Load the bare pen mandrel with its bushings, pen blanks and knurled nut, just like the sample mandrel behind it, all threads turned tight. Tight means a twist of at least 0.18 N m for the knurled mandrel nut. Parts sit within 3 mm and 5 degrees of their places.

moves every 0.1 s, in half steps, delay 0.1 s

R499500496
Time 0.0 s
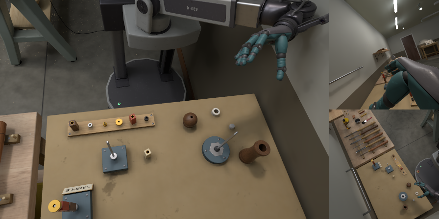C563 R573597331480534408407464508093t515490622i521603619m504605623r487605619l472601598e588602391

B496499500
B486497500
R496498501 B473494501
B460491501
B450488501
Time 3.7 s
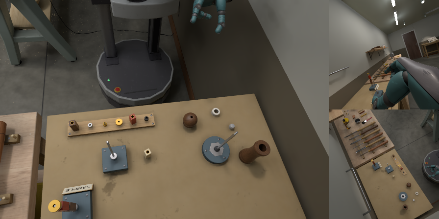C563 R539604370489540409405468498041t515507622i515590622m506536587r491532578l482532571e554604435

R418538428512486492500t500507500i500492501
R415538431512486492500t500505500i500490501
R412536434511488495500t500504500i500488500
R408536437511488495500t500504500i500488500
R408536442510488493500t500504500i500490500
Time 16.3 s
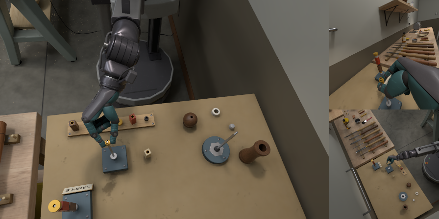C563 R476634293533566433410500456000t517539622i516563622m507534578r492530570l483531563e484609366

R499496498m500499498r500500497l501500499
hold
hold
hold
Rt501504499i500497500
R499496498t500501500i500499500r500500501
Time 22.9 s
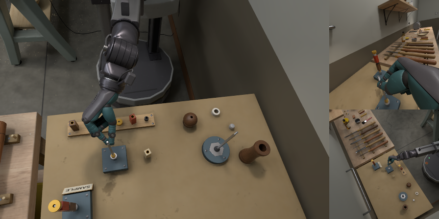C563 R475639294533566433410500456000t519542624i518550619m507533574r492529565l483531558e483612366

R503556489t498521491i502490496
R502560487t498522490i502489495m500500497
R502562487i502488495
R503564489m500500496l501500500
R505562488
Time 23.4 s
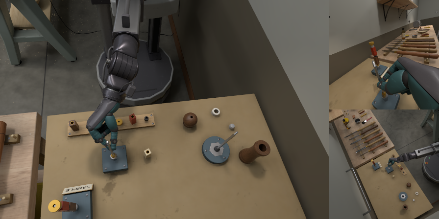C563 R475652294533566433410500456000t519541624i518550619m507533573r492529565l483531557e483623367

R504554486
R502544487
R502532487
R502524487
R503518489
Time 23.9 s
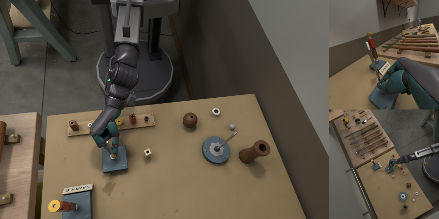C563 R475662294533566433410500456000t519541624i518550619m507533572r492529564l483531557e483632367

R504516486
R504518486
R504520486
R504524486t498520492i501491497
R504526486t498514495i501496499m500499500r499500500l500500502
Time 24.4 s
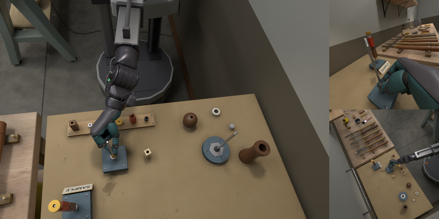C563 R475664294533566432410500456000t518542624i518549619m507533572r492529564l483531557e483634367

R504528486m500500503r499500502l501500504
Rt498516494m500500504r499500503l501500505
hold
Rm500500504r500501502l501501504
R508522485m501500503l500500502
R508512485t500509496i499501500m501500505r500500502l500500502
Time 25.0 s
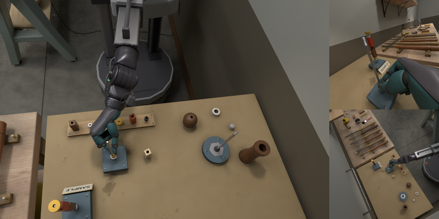C563 R475664294533566432410500456000t516542624i519548619m506533574r492530569l483531562e483635367

R508498485t499498498i498510503m500501506r499501503l500500502
R506494486t500488499i497517504m500500509l500502508
Rt500486499i497518504m500503511r500501503
R505498490t501487499i498516503r500501503
Rt500494499i499506500m500503505r500501503l500501502
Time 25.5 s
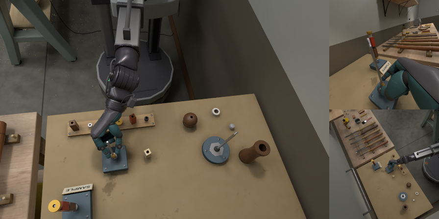C563 R476664292533567433410500456003t515532622i516564623m506535583r492531575l482532568e483633366

Ri500501500r500500502l500501502
Rt500501500
Ri500499500r500500501
R498500501
hold
hold
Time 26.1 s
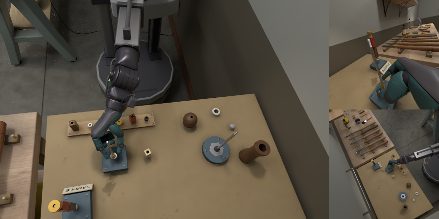C563 R476663293533567433410500456008t515528622i515567623m506537587r492532578l481533570e483633366

hold
R495496506t500497500i500503500
R491488513
R483478528500502500500t500497500
R473472541500504500500
R454478555500508500500
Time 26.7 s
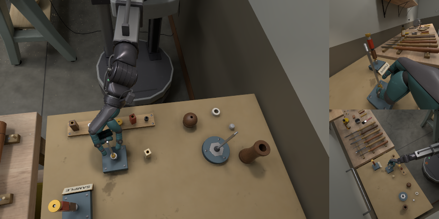C563 R474661296532566433410500457012t515526622i515569623m506537587r492532578l481533570e482631369

R435490563500512500500
R423502564500514500500
R423510563500514500500
R422516561500514500500
R422518561500516500500
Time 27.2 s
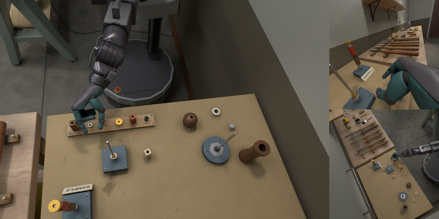C563 R457658312526566430406500466013t515525622i515570623m506537587r492532578l481533570e472629384

R427520555502514501500
R436524546502512501500
R455534526500510500500
R475540507500508500500
R491532497
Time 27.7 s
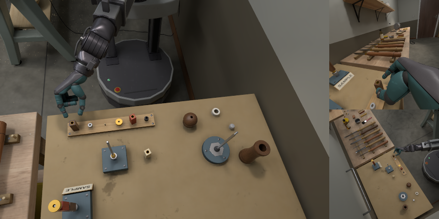C563 R439664325518566427403500477013t515525622i515570623m506537587r492532578l481533570e462634395

R500522494
hold
R501504498
hold
hold
hold
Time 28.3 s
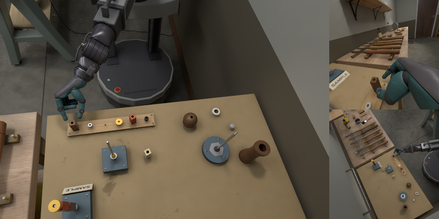C563 R438669325516566427402500478013t515525622i515570623m506537587r492532578l481533570e462638394

hold
R501500498
R503500495
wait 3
R501504496
R502508491
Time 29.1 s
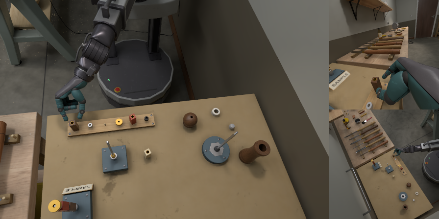C563 R439669324516566427402500478013t515525622i515570623m506537587r492532578l481533570e462638394

R504514486
R505518482
R503518480
R503516482
R502510487
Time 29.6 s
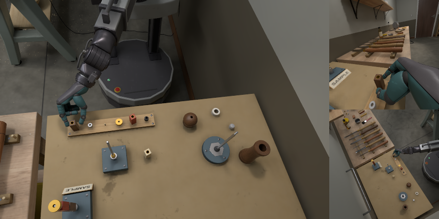C563 R440673320516566427402500478013t515525622i515570623m506537587r492532578l481533570e463641391

R502506491
hold
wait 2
Rt500504500
Rt500506500i500498500
hold
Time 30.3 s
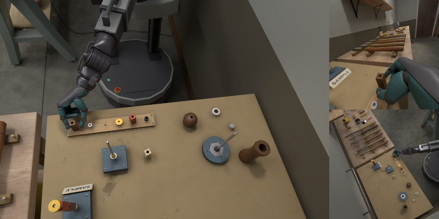C563 R440674319516566427402500478011t515527622i515570623m506537587r492532578l481533570e463642389

Rt500505500
Rt500504500i500498500
Rt500504500i500498500
Rt500504500i500498500
Rt500504500i500497500
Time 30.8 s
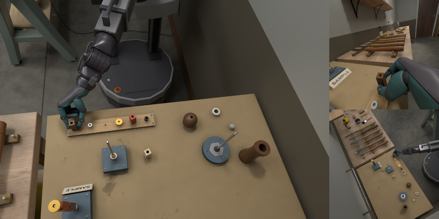C563 R440674319516566427402500478003t515534622i515567623m506537587r492532578l481533570e463642389

Rt500499500i500501500
Rt500503498i500496499m500499499r500499499l501500500
Rt500508496i501491498m500498496r500499496l501499497
Rt501508497l502499496
R500498500i501493499m500498496r500499496
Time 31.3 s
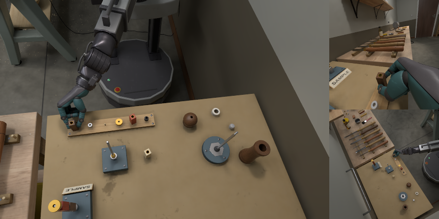C563 R440674319516566427402500478000t515535621i515565622m506536585r492531576l482532569e463642389

R500490500m500498496r500499496l502500496
R499476498m500498496r500499496l501499496
R501460498m500499496r500499496
R505442494500502500500t501508498i501493499m500499496r500499496l501499496
R512426490500504500500m500499496r500499496l501500496
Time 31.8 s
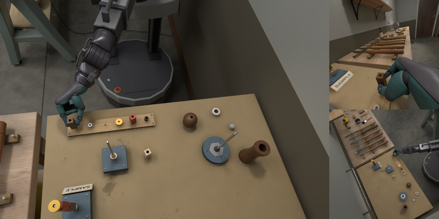C563 R440668319516566427402500479000t515535621i515565623m506533579r492530571l483531563e463638389

R519412486500504500500m500499496r500499496
R524404482500504500500m501499496r500499496l501500497
R526400482500504500500t501509497m501499496r500500496l500500498
R527396479500504500500
R534402475500504500500m500500497r500500497
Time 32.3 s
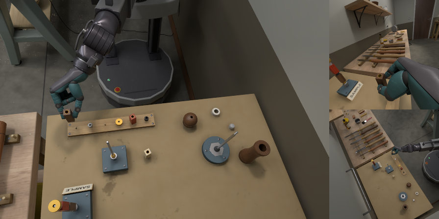C563 R445643315513567427402500483000t515535622i516564623m507532573r492529566l483530558e468619385

R544408466500504500500
R558424456498504501500
R570444448498504501500
R577468444500504500500
R579486441500504500500
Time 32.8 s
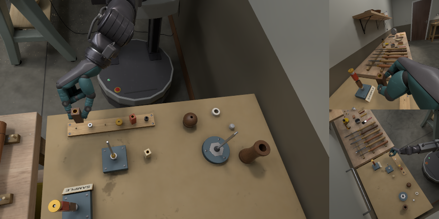C563 R460623305510567426401500487000t515535622i516564623m507532571r492528565l483531557e480600374

R570500446
R558506456499502498500
R541506469
R525504480
R514502490
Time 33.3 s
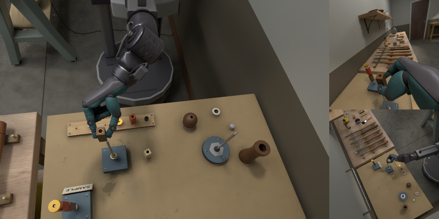C563 R475623293509567426401501489000t515535622i516564623m507532571r492528565l483531557e495598361

R505502496
hold
hold
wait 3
R498500499
hold
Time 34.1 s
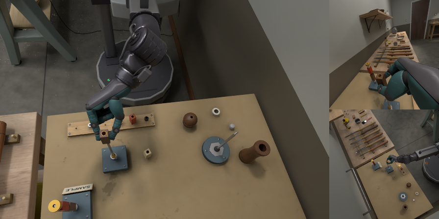C563 R477623293509567426401501489000t515535622i516564623m507532571r492528565l483531557e497599360

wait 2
R500502500
R502504499
R502506499
R500508500
R500508500
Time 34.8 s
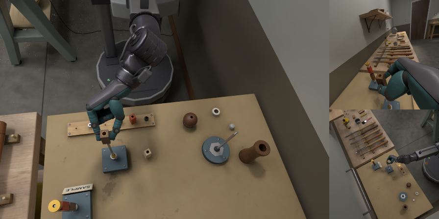C563 R477624293509567426401501489000t515535622i516564623m507532571r492528565l483531557e497599360

R499508498t502509497m500500499r499501498
R499508498
R499508498
R500508500
R500508500
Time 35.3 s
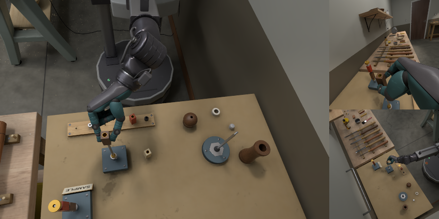C563 R477626293509567426401501489000t516535622i516564623m507532570r492529564l483531557e497601360

R498506501
R498504499
hold
hold
hold
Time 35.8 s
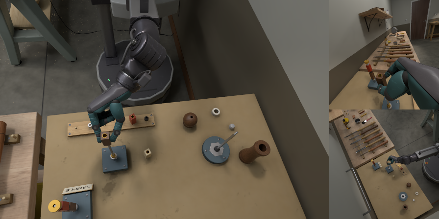C563 R477628293509567426401501489000t516535622i516564623m507532570r492529564l483531557e497602360

R500506500t502515494i502488497m500500501r500500499l501500501
R500512500t503522490i503481494
R499524498i503480494
R499536498t502522490i503479494m500500499
R499550498t502521491
R499560498l501500500
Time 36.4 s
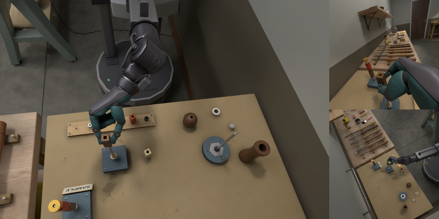C563 R477632293509567426401501489000t516536621i515564622m507532571r492529564l483531557e497606360

R499566498
R500568500
R500564500
R500556500
R499544498
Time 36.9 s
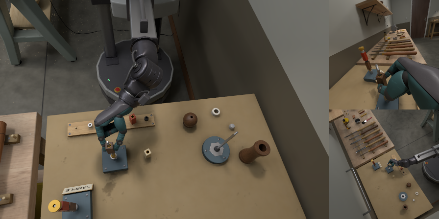C563 R477649293509567426401501489000t516536621i515564622m507532570r492529564l483531556e497621360

R499536498
R499524498
R498516501
R500510500
R500510500
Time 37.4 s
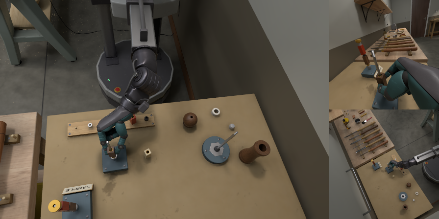C563 R477658293509567426401501489000t516536621i515564622m507532570r492529564l483531556e497628360

R499510498
R499508498
R500506500
R500508500
hold
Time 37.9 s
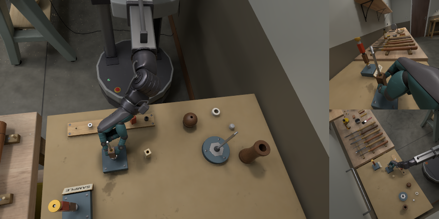C563 R477660293509567426401501489000t516536621i515564622m507532570r492529564l483531556e497630361

hold
hold
R499502498t500511496i501489498
R499498498500502500500t499500500i500499500r500500499l500500499
Rt500499500i500501500r500500501l501500500
Rr500500501l500500501
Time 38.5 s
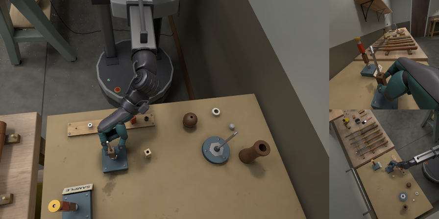C563 R477660293509566426401501489000t517535622i515565623m507532570r492529564l483531556e497630360

Rt501500499i500501500r500500501l500500501
Ri500501500r500500499
Rt500495500i500505500m500500501r499500500
Rt499490500i500508500m500500503r499501506l500500502
R499498502i500507500m499502511l500501508
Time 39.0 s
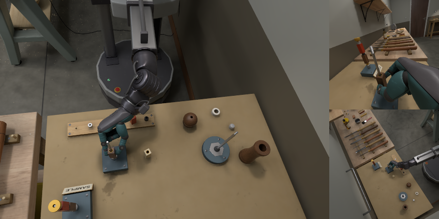C563 R477660293508566426401501489002t517533621i515567623m507532570r492529565l483530557e498630360

R498492509t499495500i500503500m499501508l500500509
R497484520i500499500r500502508l500501510
R501476537i499497500m500501506r500501503l500501507
R508476556500498500500t499500500r500501503
R524488574i500498500r500500502
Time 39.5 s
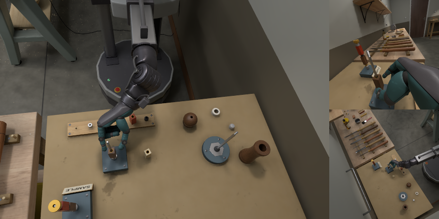C563 R477657297508566426401501489013t516525622i515572623m506533580r492531576l482531567e497627365

R540504584m500501503l500501502
R550518585501498502500m500501502l500501502
R554526584m500501502
R556530584502498499500m500502501
R556532584m500502501
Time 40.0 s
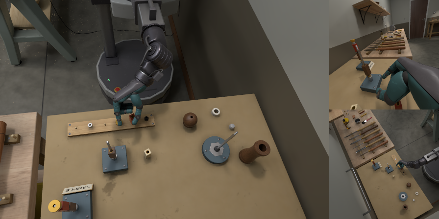C563 R487658319509566426401500488013t515525622i515570623m507535586r492531578l482532570e505629386

R551534575502498499500
R545538560
R531544535502498499500
R518544511
R508534498
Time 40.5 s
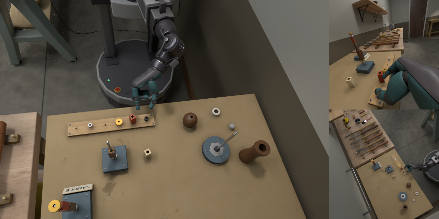C563 R500667336510567426401500486014t515525622i515570623m507537587r492531578l482532570e514637403

R502520493
hold
hold
hold
R501504496
